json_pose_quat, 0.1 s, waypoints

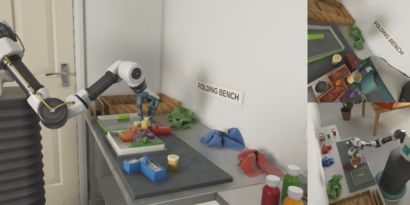R 539 -352 120, 0 1 -100, 95 30 0, 30, tips 15 22 125, 24 68 126, 6 67 126, -10 42 58, -22 41 52. Base. Camera -14 -1327 421, 51 84 -21, 86 -51 3
{"arm": {"position": [0.539, -0.352, 0.120], "rotation": [0.001, -0.592, -0.806, -0.004], "gripper": 0.030, "thumb": [0.015, 0.022, 0.125], "index": [0.024, 0.068, 0.126], "middle": [0.006, 0.067, 0.126], "ring": [-0.010, 0.042, 0.058], "little": [-0.022, 0.041, 0.052]}, "base": [0.000, 0.000, 0.000]}

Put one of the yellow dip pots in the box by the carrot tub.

{"arm": {"position": [0.540, -0.352, 0.110], "rotation": [-0.001, -0.588, -0.809, 0.002], "gripper": 0.015, "thumb": [0.016, 0.029, 0.123], "index": [0.023, 0.063, 0.125], "middle": [0.006, 0.065, 0.125], "ring": [-0.010, 0.042, 0.057], "little": [-0.021, 0.041, 0.052]}}
